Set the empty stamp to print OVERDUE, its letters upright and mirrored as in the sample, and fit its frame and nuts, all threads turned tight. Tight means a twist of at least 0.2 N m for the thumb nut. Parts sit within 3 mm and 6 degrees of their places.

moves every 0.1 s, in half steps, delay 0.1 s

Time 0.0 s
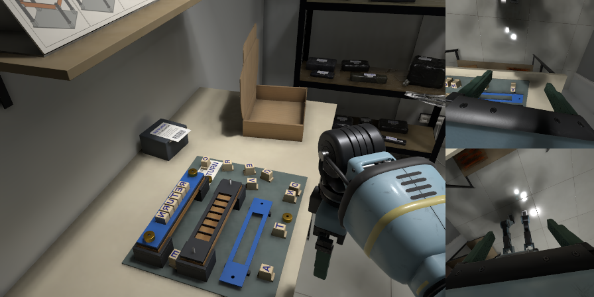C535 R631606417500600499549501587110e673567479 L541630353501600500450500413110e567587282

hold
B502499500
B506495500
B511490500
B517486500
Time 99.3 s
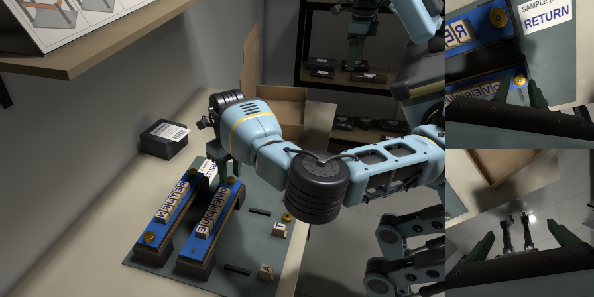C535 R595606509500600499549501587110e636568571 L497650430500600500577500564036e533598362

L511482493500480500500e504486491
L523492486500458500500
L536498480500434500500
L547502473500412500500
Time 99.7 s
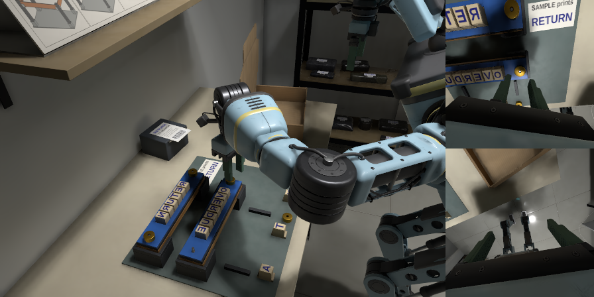C535 R595606509500600499549501587110e636567572 L502648427500600500554500584036e535597358

L552500470500402500500
Re502500499 L554502469502398499500e526500458
L554502469502396499500e527500460
L556500469499396498500e527500462
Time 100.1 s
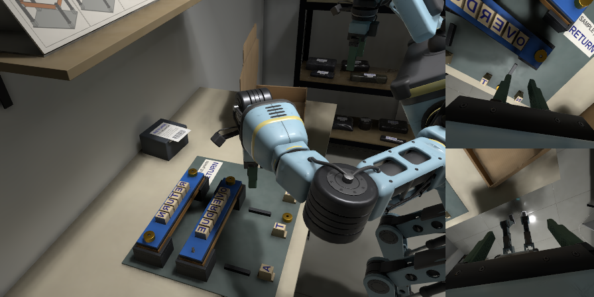C535 R595606509500600499549501587110e636567572 L514648421499600500481499598036e541598348

L556500469499396498500
L554500471501396498500
L552514472501400498500
L550532470500402500500
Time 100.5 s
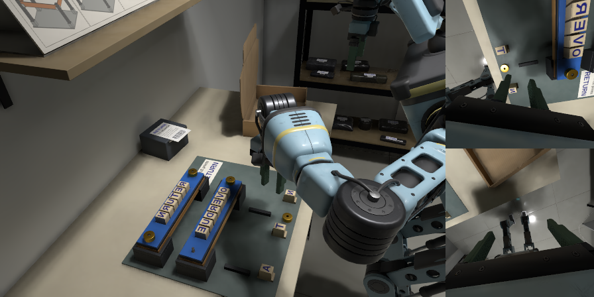C535 R595606509500600499549501587110e636567571 L526649414500600500417500556036e547599340

L541554477500418500500
L529572484499444498500
L516568492499468498500
L505546497500486500500
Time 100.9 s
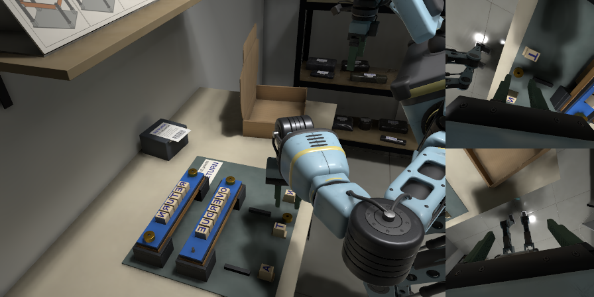C535 R595606509500600499549501587110e636567571 L533663410500600500401500514036e551604336

L502522499
L500508500
hold
hold
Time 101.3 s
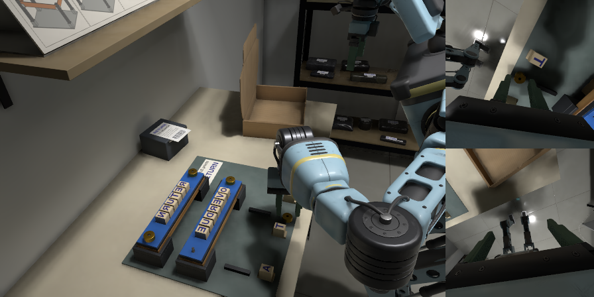C535 R595606509500600499549501587110e636567571 L533666410500600500401500512036e551604335

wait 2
L500506500
L499512498
L499518498
L500520500
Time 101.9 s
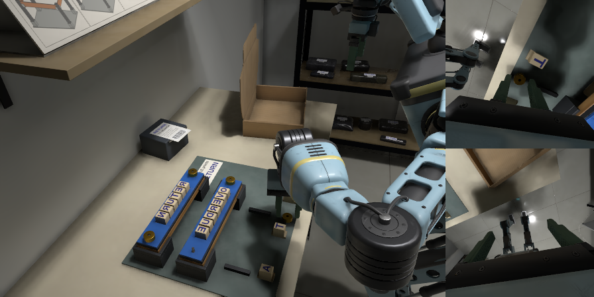C535 R595606509500600499549501587110e636567571 L533667410500600500401500512036e551605336

L500514500
L500508500
hold
L500500500500500500476
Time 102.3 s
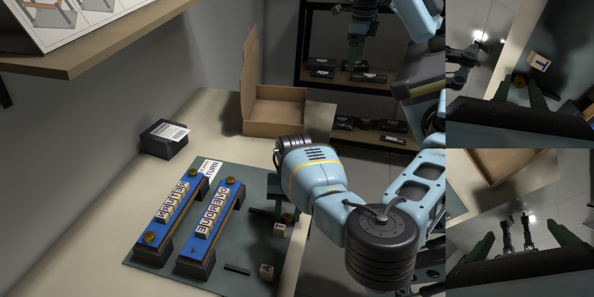C535 R595606509500600499549501587110e636567571 L533670410500600500401500512036e551605336

L500500500
hold
hold
L500498500
L498482499500496500500
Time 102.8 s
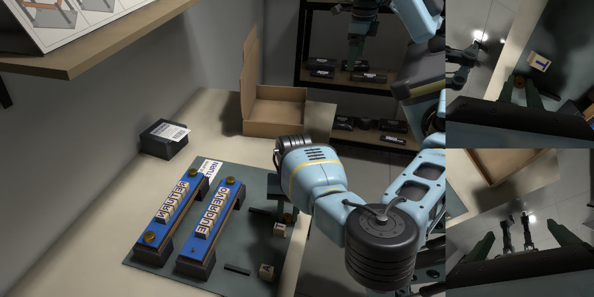C535 R595606509500600499549501587110e636567571 L533670410500600500401500512025e551605336

L495460495500488500500
L485430490500466500500
L472408481500440500500
L459416471502416499500
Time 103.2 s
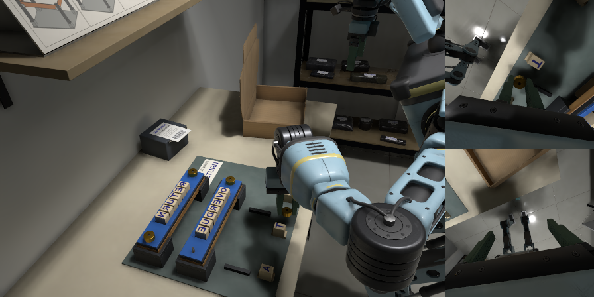C535 R595606509500600499549501587110e636567571 L530658408500600500400500493025e553603334

Re500500500 L450438468502398499500e509484494
L445466465500390500500
L445488465500386500500
L447500464500386500500
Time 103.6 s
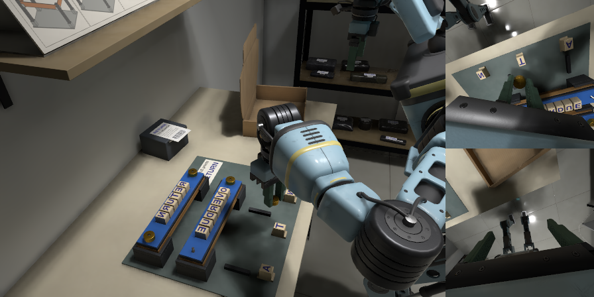C535 R595606509500600499549501587110e636567571 L519647401500600500435500424025e554601333

L447500462500388500500
L445500463500386500500
L445500465500388500500
L445500465500386500500
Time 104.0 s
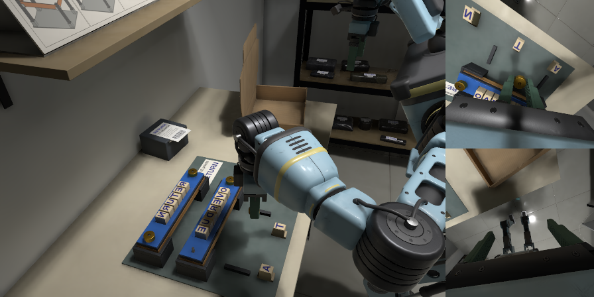C535 R595606509500600499549501587110e636567571 L507647392500600500516500401025e554602333

L447500464500388500500
Re500500500 L445500465501386502500e493492506
L445500465501386502500e490490509
L445498465500388500500e489494511
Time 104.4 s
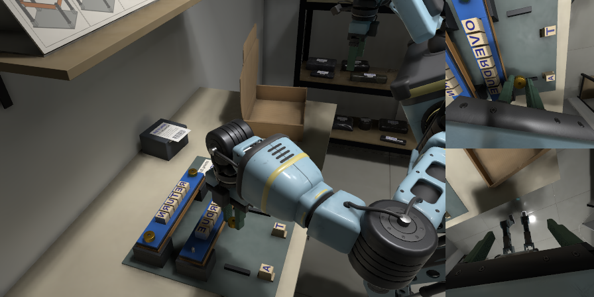C535 R595606509500600499549501587110e636567571 L495647385500600500586500448025e552601335

L447500462500388500500e485496514
L447500464500390500500e484496517
L450500468500394500500e484496517
L460500473498414501500e486496516
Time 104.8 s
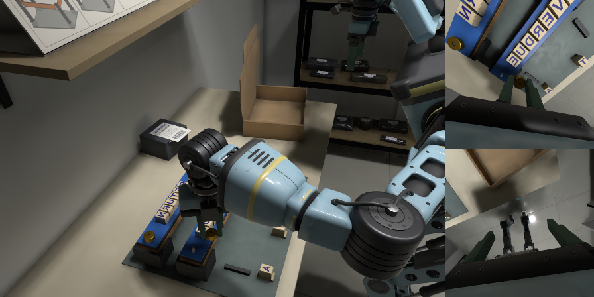C535 R595606509500600499549501587110e636567571 L483647376501600501595499530025e549600338

L470500481498438501500e489496513
L483500490501466502500
L493502498501488502500
L499502498
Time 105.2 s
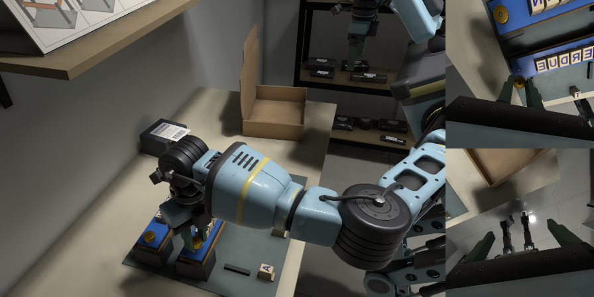C535 R595606509500600499549501587110e636567571 L478647373500600500576500565025e547599340

L502500499500500500500
hold
hold
L492508508
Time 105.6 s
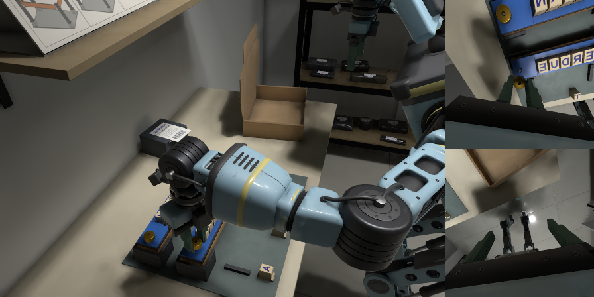C535 R595606509500600499549501587110e636567571 L478648373500600500576500565025e547599340

L486516516
L489516513
L495514505
L499512498
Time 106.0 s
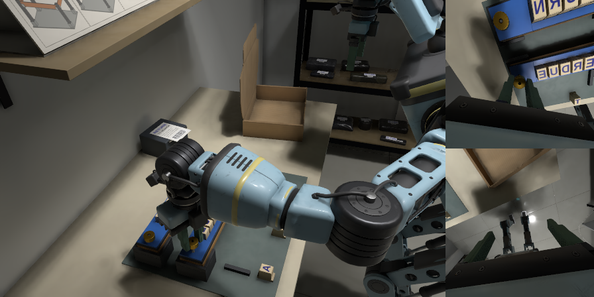C535 R595606509500600499549501587110e636567571 L476651375500600500576500565025e545600342

L503510497
L501508498
L500506500
L500504500
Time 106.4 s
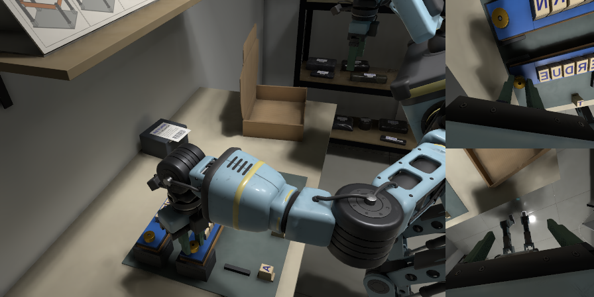C535 R595606509500600499549501587110e636567571 L476653375500600500576500565025e546600342

hold
L500500500
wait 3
L500504500
L500506500500508500500
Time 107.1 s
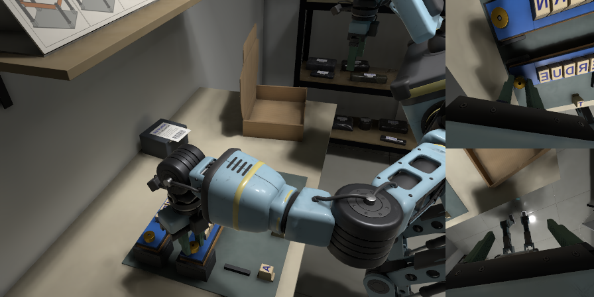C535 R595606509500600499549501587110e636567571 L476653375500600500576500565025e546600342

L500506500500548500500
L500504500500592500500
L500504500498614501500
L500504500498616501500e499498498
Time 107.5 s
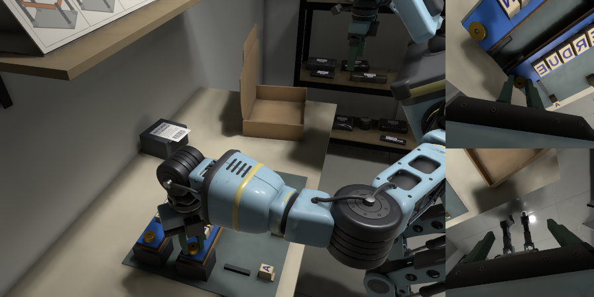C535 R595606509500600499549501587110e636567571 L476654375500600500599500513025e545601342

L500504500498616501500
L500504500501618502500
L500504500501618502500e501500496
L498504501500618500500
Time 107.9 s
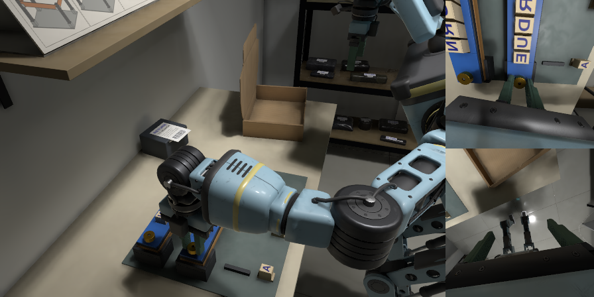C535 R595606509500600499549501587110e636567571 L476654375500600500573500431025e546601342

L498504501498618501500
L500504500499618502500
L500504500500618500500e499498498
L500504500500618500500
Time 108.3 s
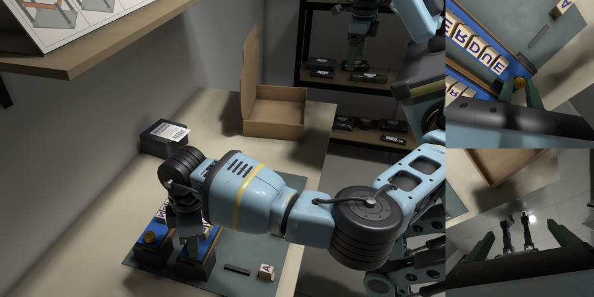C535 R595606509500600499549501587110e636567571 L476654375500600500504500400025e546601341

L500504500498616501500
L500504500498618501500
Re499500498 L500504500498618501500e500496500
L501504502498618501500
